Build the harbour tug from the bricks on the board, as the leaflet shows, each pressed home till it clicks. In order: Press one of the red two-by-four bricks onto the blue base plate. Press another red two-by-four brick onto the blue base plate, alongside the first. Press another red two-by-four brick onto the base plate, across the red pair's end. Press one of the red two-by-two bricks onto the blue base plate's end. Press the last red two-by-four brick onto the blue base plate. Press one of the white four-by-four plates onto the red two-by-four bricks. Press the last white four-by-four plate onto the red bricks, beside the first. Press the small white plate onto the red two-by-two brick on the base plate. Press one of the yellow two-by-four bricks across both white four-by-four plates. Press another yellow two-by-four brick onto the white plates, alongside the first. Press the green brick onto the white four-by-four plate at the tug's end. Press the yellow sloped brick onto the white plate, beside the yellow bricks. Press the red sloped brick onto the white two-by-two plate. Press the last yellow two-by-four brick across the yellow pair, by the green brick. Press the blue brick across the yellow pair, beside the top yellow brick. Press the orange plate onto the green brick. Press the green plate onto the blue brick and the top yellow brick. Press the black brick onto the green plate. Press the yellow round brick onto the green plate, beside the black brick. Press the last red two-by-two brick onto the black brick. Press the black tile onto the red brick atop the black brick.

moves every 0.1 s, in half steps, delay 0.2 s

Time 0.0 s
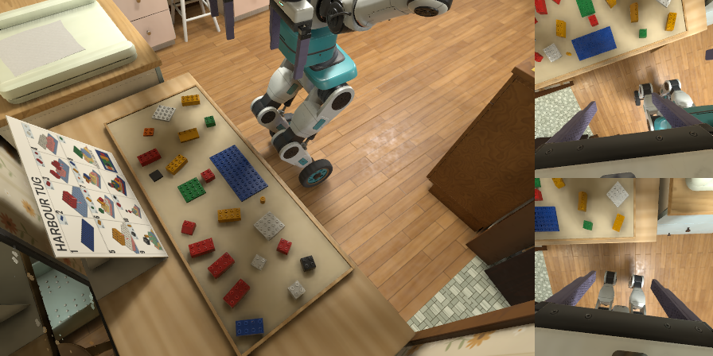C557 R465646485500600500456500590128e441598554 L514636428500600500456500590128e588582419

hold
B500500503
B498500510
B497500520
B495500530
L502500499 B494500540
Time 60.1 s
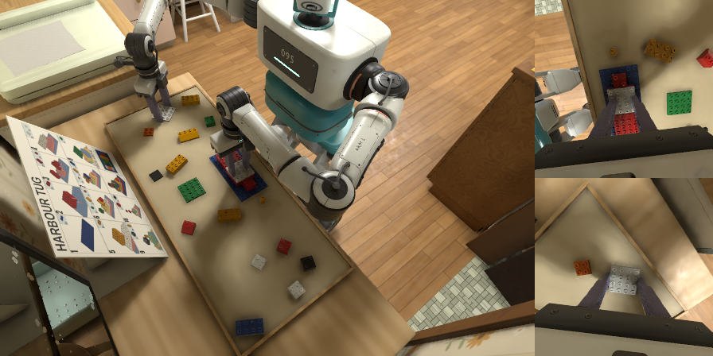C557 R412702441500600500521500598063e424625515 L483693377500600500419500441038e534634323

R500480500 L503490491500498500500
R503460497500502500500 L508478477502494499500
R520458483500508500500 L511478448500490500500
R540466467500514500500 L518488423500486500504
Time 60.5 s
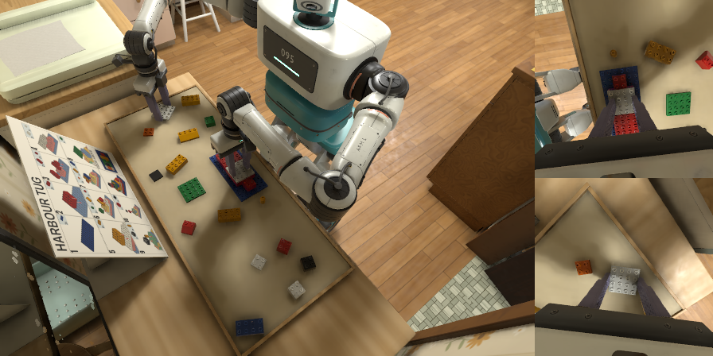C557 R412698441500600500521500598063e424624515 L483691375500600500420500440038e536633322

R560478450500522500500 L522496408500482500500
R575486437500526500500e479478439 L523500403500482500500
R582490431500528500500 L524502401500482500500
R583492431499528498500 L524504401500482500500
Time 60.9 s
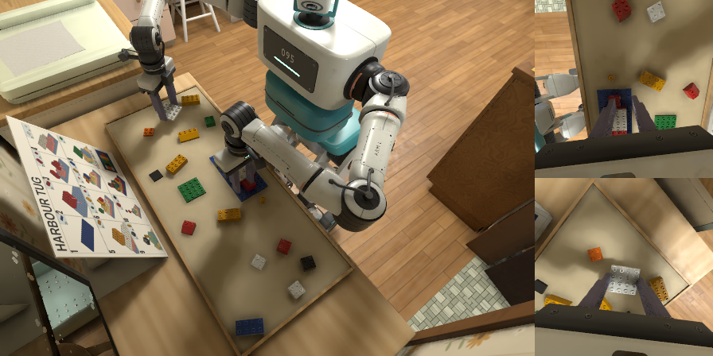C557 R425692431499600501536500593063e421620506 L488690356500600500428500431038e551633316

R586494432499528498500 L524506401500482500500
R584494433498528499500 L524506401498482499500
R583494431498528499500 L524506401498482499500
R583494431498528499500e506480402 L523506403498482501500
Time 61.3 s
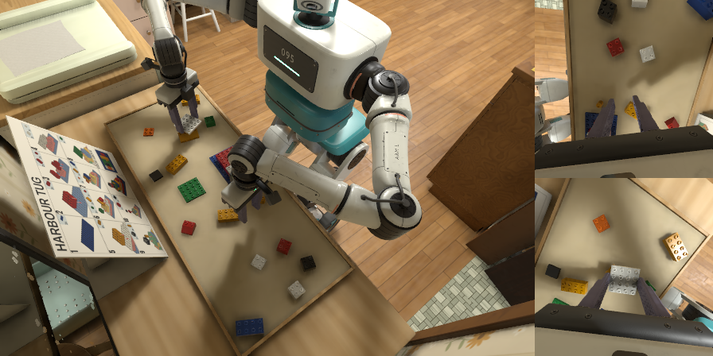C557 R441691418499600501553499585063e418618491 L493690337500600501437501422042e562633313

R583494431500530500500 L523508409500484500500
R582494433500530500500 L520510421500486500500
R577496437498526499500 L514516442498488501500
R569498444498522499500 L508520466
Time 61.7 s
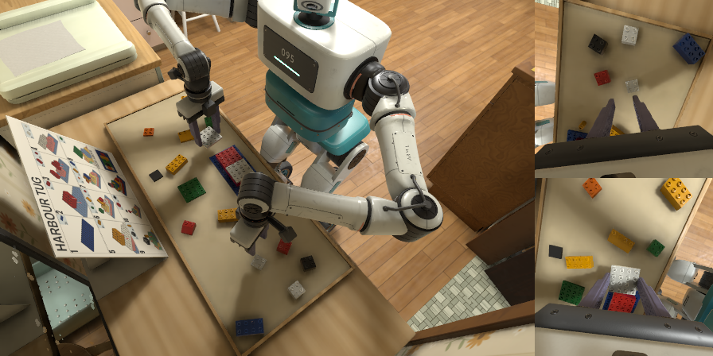C557 R461689401499600501572500569063e421613463 L498692315500600501448501414042e573633313

R550508460498518499500 L502516487498498501500
R532518476498512499500 L501508496
R514518490
R503514495500500500500
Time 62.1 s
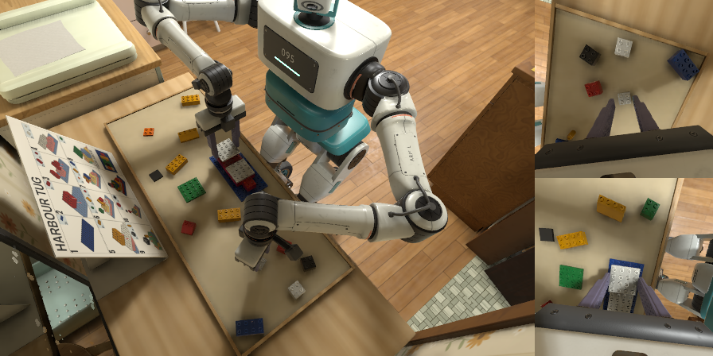C557 R473691392500600500581500559063e426614449 L499695310499600500451500413042e575634313

R499510498
R500508500
R500506500
hold
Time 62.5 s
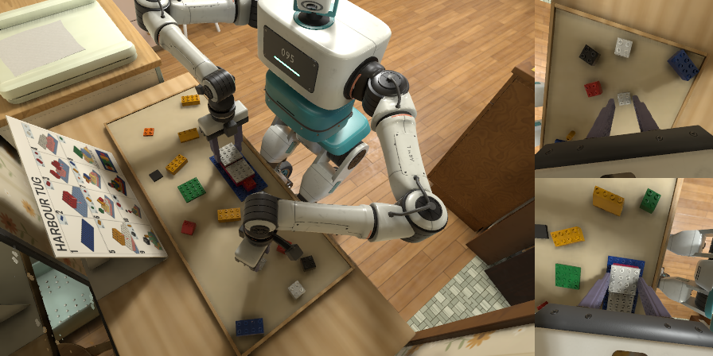C557 R474693391500600500581500559063e426615448 L499696310499600500451500413042e575634313

hold
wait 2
R500504500
R502506499500502500500
R502506499
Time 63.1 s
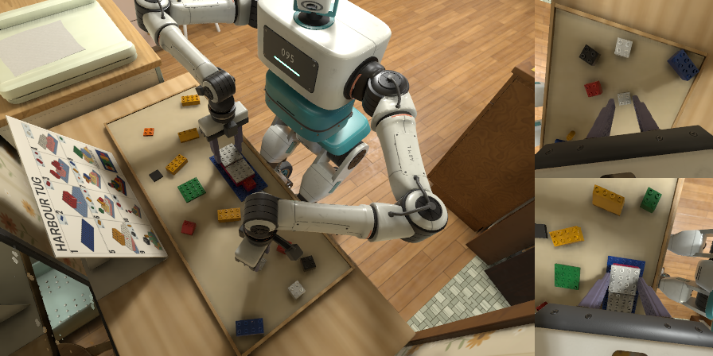C557 R474694391500600500581500559063e426615448 L499695310499600500451500413042e575634313

R500504500
hold
R499502502
R498502501
R499502498
R502502499
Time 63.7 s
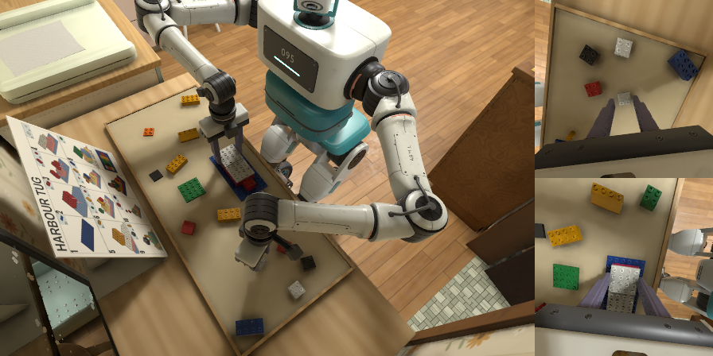C557 R474695391500600500581500558063e426616448 L499695310499600500451500413042e575634313

hold
R502504501
R500506500
R500508500
R500512500
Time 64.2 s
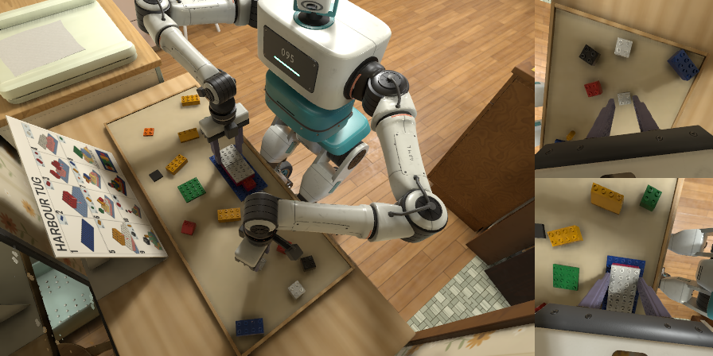C557 R474695391500600500581500558063e426616448 L499695310499600500451500413042e575634313

R500510500
R500506500
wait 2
R500506500500500500510 L498512499
R500506500500500500509 L495522497499500498500
L498526499
R500504500 L500524500
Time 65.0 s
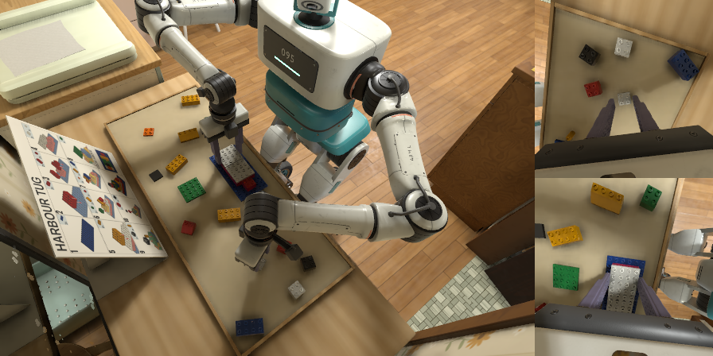C557 R474695391500600500581500558063e426616448 L499697310500600500451500413042e574635313

L500518500
L500514500
hold
hold
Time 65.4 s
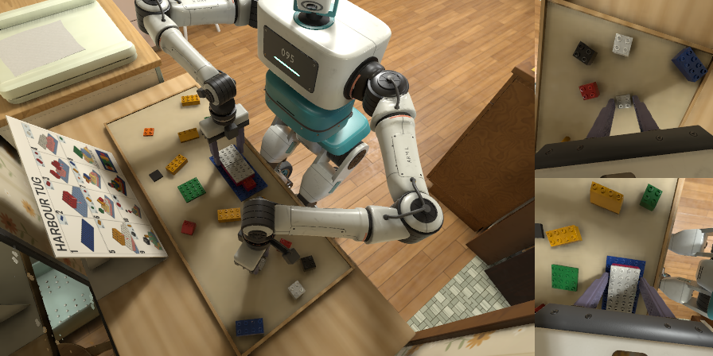C557 R474696391500600500581500558072e426616448 L499701310500600500451500413042e574636313

L500500500500500500460
L500500500500500500460
L500500500500500500460
hold
hold
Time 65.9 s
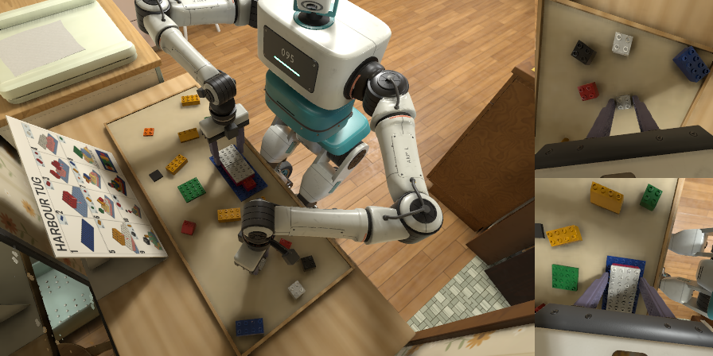C557 R474696391500600500581500558072e426616448 L499702310500600500451500413041e574637313

L500500500500500500490
R500498500 L500500500500500500490
R500486500 L500500500500500500490
R500476500
R500480500
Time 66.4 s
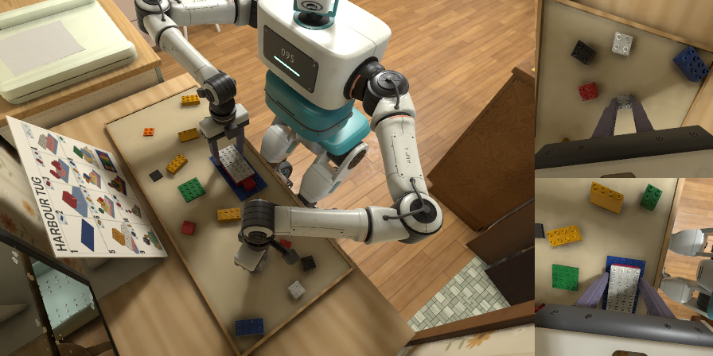C557 R474695391500600500581500558072e426616448 L499702310500600500451500413031e574637313

R500490500
R500496500
hold
hold
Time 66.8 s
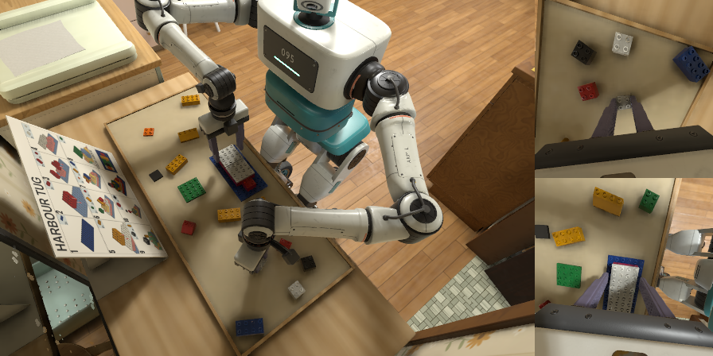C557 R474691391500600500581500558072e426614448 L499702310500600500451500413031e574637313

R500500500500500500466
hold
hold
hold
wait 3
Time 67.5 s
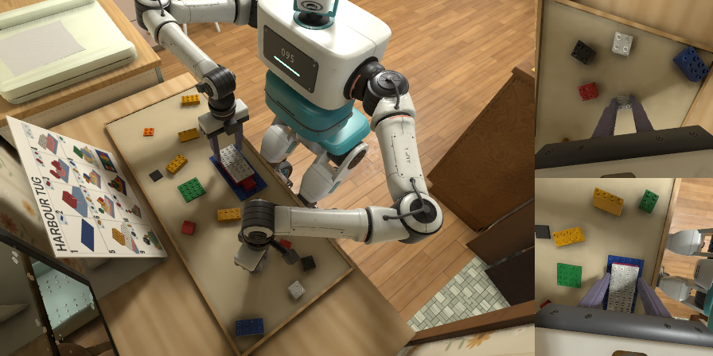C557 R474691391500600500581500558043e426614448 L499702310500600500451500413031e574637313

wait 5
R500504500
R500510500
R500518500
R500522500e499504498
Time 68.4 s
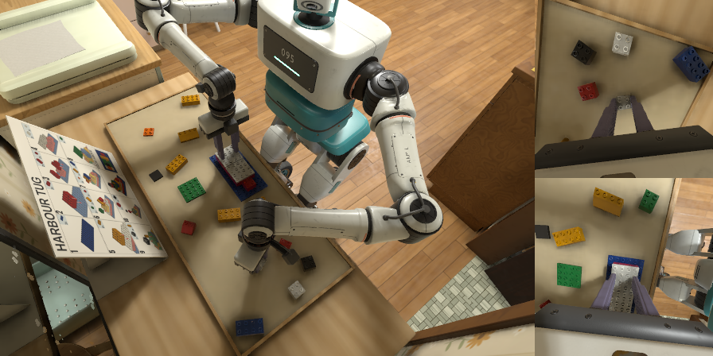C557 R474692391500600500581500558038e426614448 L499702310500600500451500413031e574637313

R500532500
R501540502
R501546502
R501546502
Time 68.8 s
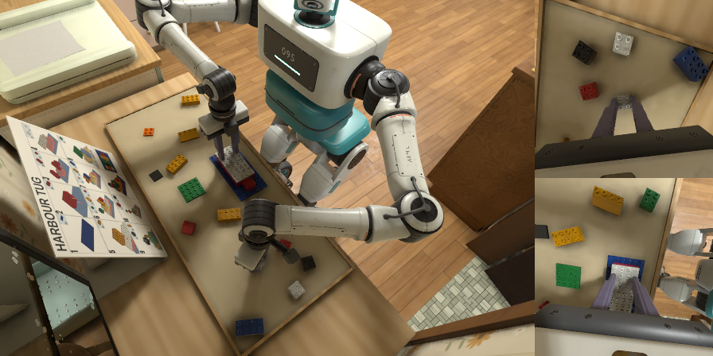C557 R474693391499600499581501558038e426614448 L499702310500600500451500413031e574636313

R500542500
R501530502
R501518502
R501508502
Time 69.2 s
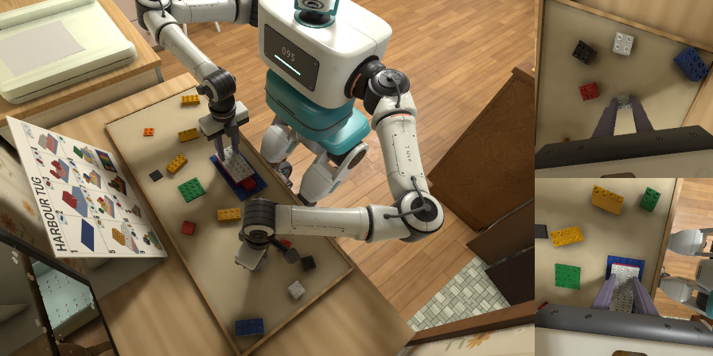C557 R474693391500600500581500558038e426615448 L499702310500600500451500413031e574636313

R500504500
hold
hold
R496490499500498500500 L500482500
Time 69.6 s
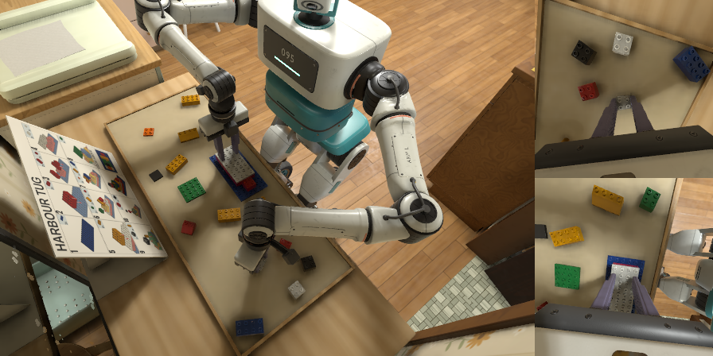C557 R474693391500600500581500558038e426614448 L499702310500600500451500413031e574637313

R485478498500494500500 L499464502
R458476494500488500500 L496458516500504500500
R434486491500484500536 L494466535502510499500
R415494490500480500500 L490478564502514499500
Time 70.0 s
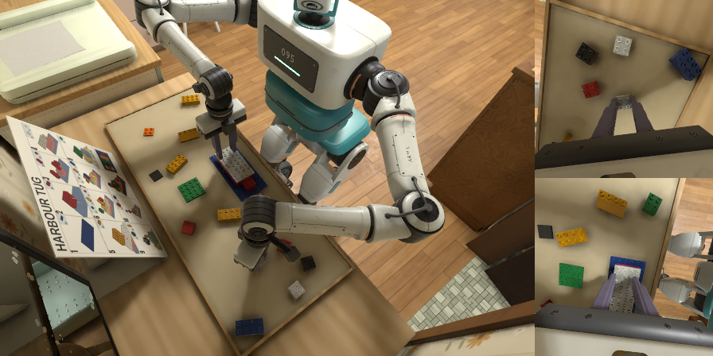C557 R471690391500600500579500561038e426614449 L499697310500600500451500413031e574635313

R407500489500478500500 L488484585500518500500e481492499
R404504487500476500500 L487488596500520500500e471492500
R406508487501476502500 L486492598502520499500
R415512488499480502500 L486494598502520499500
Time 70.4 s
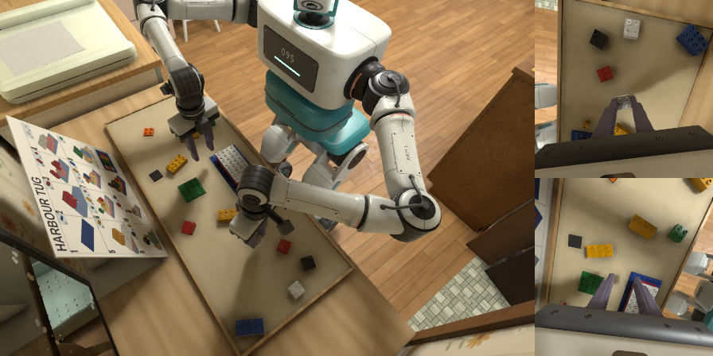C557 R450689388501600500567499574067e422616457 L496692328500600499439499421031e569633313

R428516490498482501500 L486492598502522499500
R450520492498486501500 L484490599502522499500
R471522494501492502500 L485492596502520499500
R489516497 L487494588500518500500
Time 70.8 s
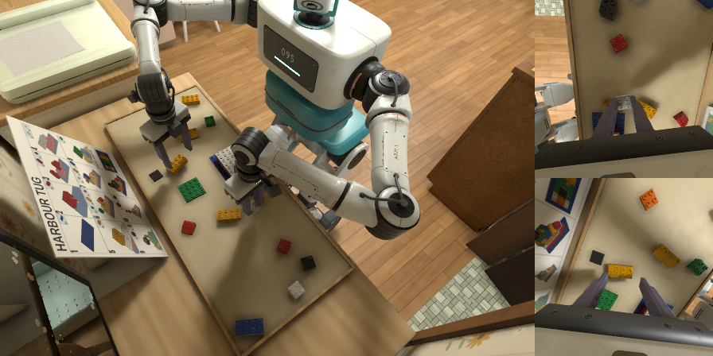C557 R435692386501600500557500582074e421618460 L493690347500600500429500430031e562633313

R498510501 L489496574500516500500
R500504500 L493506552502512499500
L497518530502506499500
L498520513
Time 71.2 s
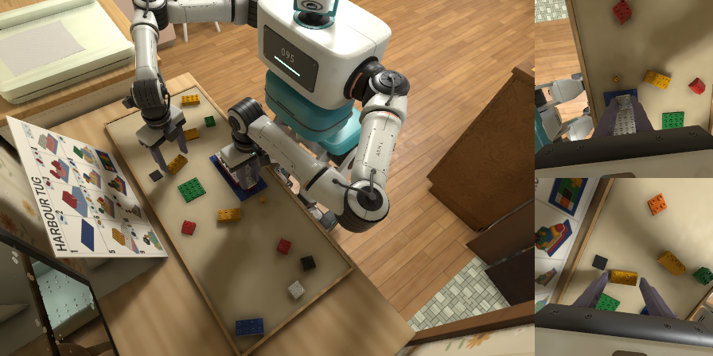C557 R433695386500600500555500583074e421620459 L491689365500600499420500440031e548633317

L499516504
L500510500
L500508500
L500506500
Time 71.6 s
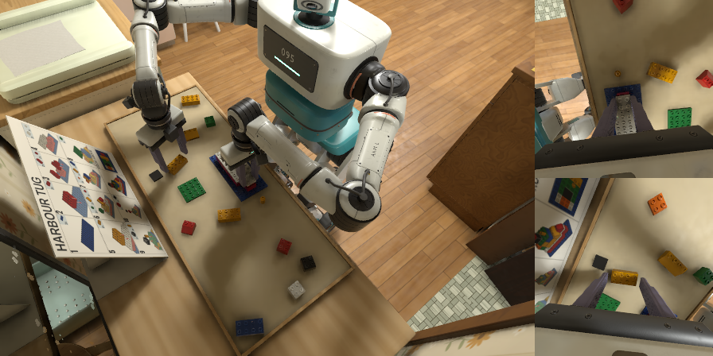C557 R433695385500600500555500583074e421620459 L490693368501600500419500441031e545635318

hold
L500502500
hold
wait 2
R502508501 L499502502499502502500
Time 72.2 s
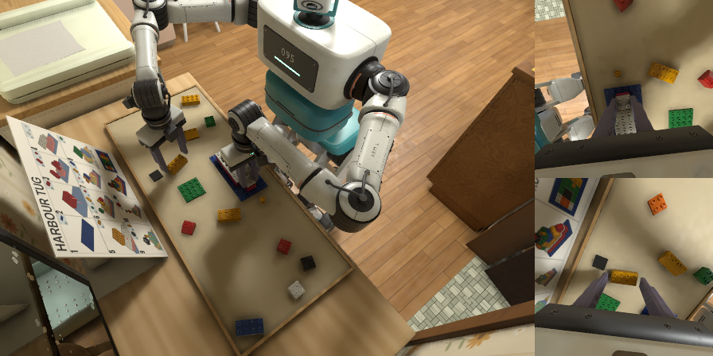C557 R433695385500600500555500583074e421620459 L490694368500600500419500441031e545636318

R502516501 L497506505495502506500
R501520502 L499508502497502505500
R500518500 L500506500
R500516500
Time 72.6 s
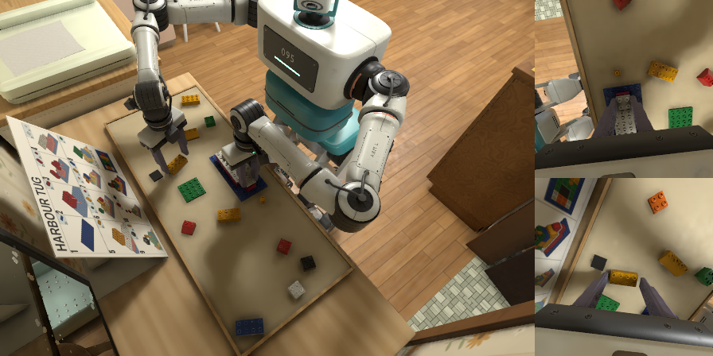C557 R433698386500600500555500583074e421622459 L490695368498600498419497442031e545636318

R500512500500500500460
R500506500500500500460 L500500500
R500500500498500501460 L499500502
hold
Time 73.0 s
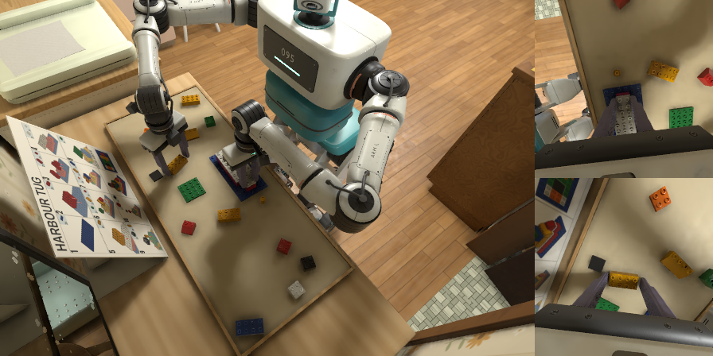C557 R433700386500600500555500583074e420623459 L490695368498600499418497442031e546636318

R500500500500500500460 L496502501
R499500498500500500490 L498502499
R500500500500500500490 L500504500
R500500500500500500490 L502514499
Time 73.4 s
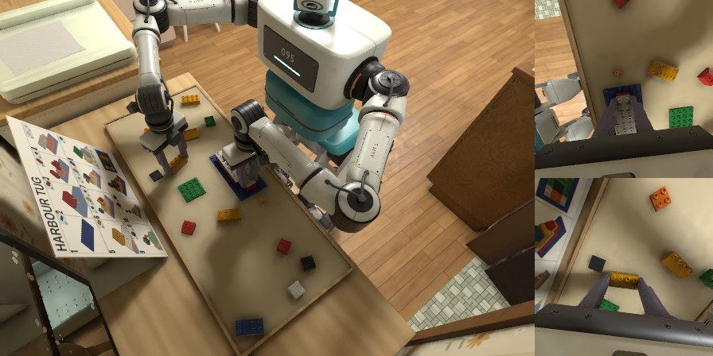C557 R433700386500600500555500583063e420623459 L490695368498600499418497442031e545636318

L502524499
L502524499
hold
L502520499
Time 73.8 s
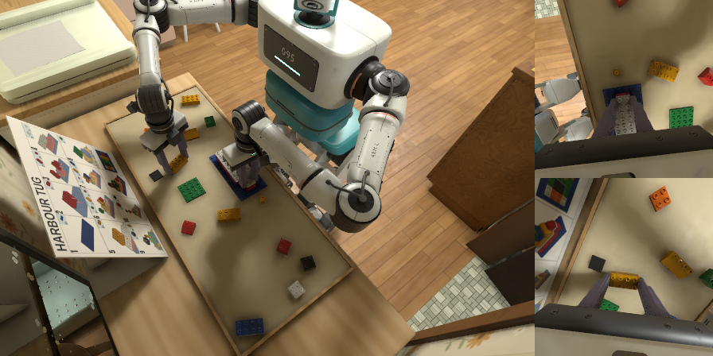C557 R433700386500600500555501583063e420623459 L490696368497600499418497442031e546637318

L502516499
L502514499
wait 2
L502514499500500500510
L502514499500500500509
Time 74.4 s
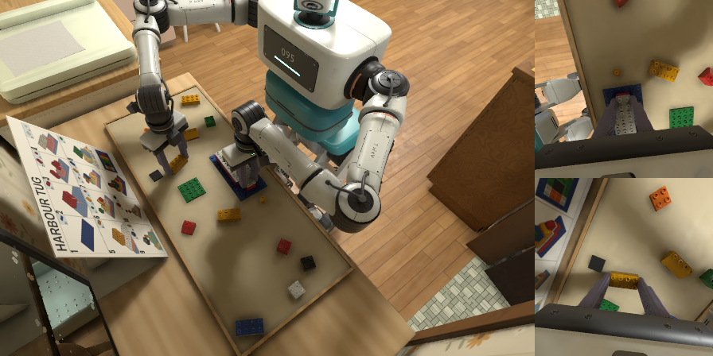C557 R433700386500600500555500583063e420623459 L490696368497600499418497442031e546637318

hold
hold
hold
hold
L500488500499500498500
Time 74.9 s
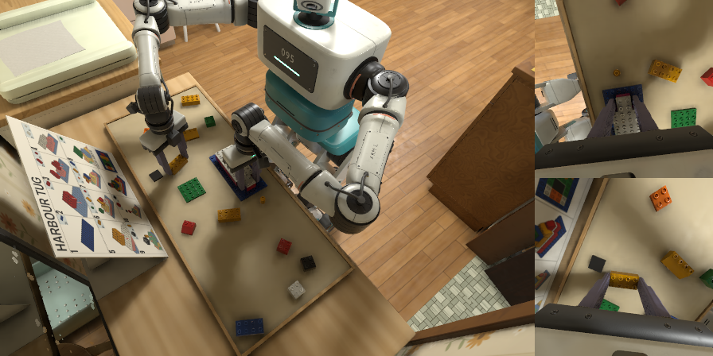C557 R433700386500600500555500583063e420623459 L490698368498600499418497442040e546638318

L500466500503500495500
L501462502
L500478500501500498500e498482499
Re501492498 L500492500
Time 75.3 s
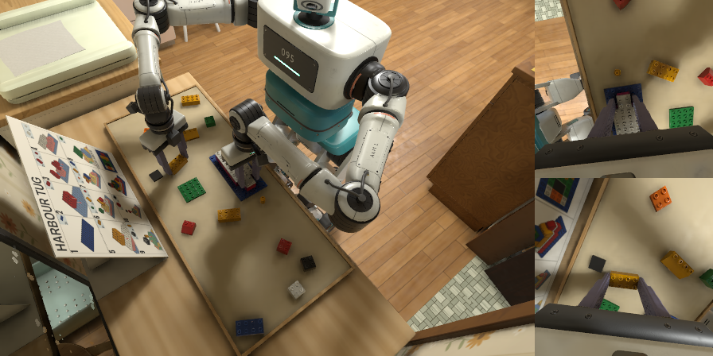C557 R433700386500600500555500583063e420623459 L490692368500600500418500442040e545635318

hold
hold
L500502500500500500473
hold
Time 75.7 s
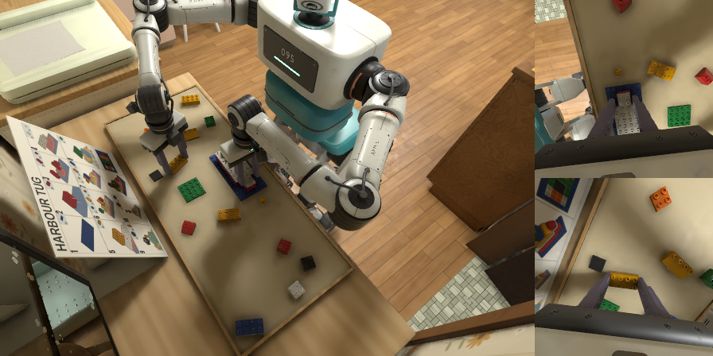C557 R433700386500600500555500583063e421622459 L490691368500600500418500442040e545633318

hold
hold
hold
L498506499
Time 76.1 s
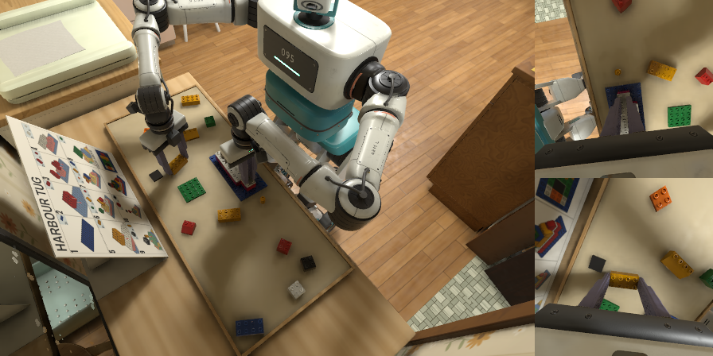C557 R433700386500600500555500583063e421622459 L490691368500600500418500442013e545633318

L496512499
L498516501
L500516500
L500516500
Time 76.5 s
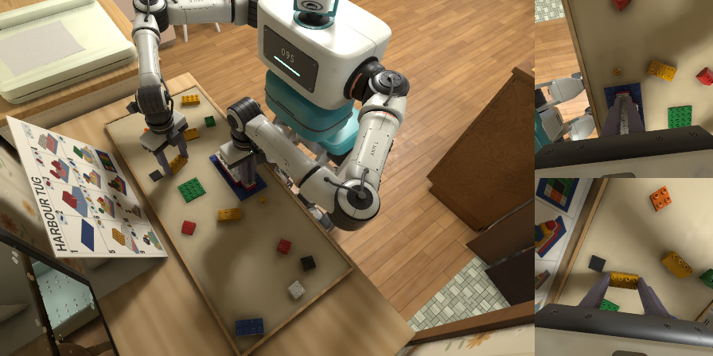C557 R433700386500600500555500583063e421622459 L489693368500600500418500442013e544634318

L500518500
L500522500
hold
L500518500
L500512500
L500506500
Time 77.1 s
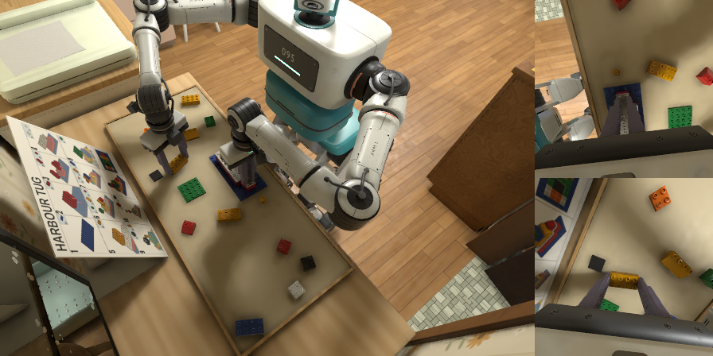C557 R433700386500600500555501583063e421622459 L489693368500600500418500442013e544635318

L500504500
L500502500
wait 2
L499492498500484500500
L498480492500466500500
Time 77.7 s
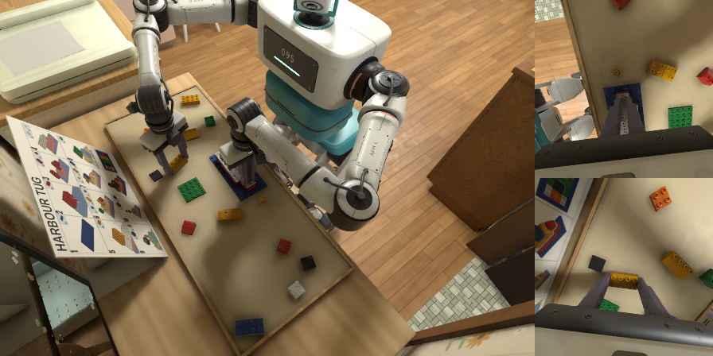C557 R433700386500600500555500583063e421622459 L489693368500600500418500442013e544635318

L493478485500448500500
L490486480500436500540
L487494477500430500540
L489496476500430500540
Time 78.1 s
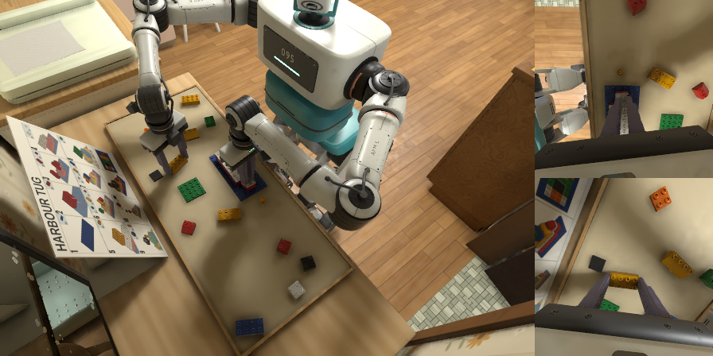C557 R433700386500600500555500583063e421622459 L489690366500600500439500421013e545633318

L489496476500430500540
L489498476500430500540
L488500474500430500500
L488502474498430501500
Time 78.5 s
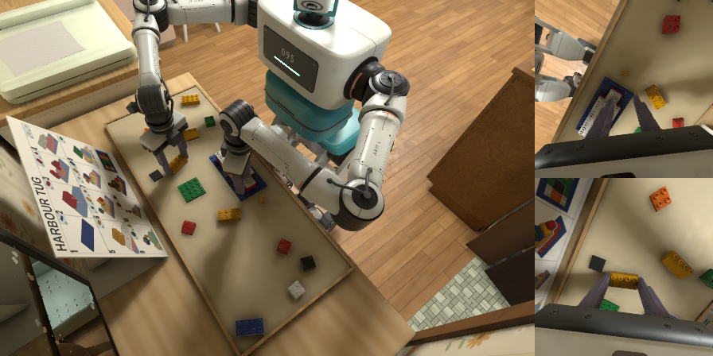C557 R433700386500600500555500583063e421622459 L486689361500600501488501401063e546633317

L488502474498432501500
L488502474500432500500
L488500474500430500500
R500498500 L489502476500430500500
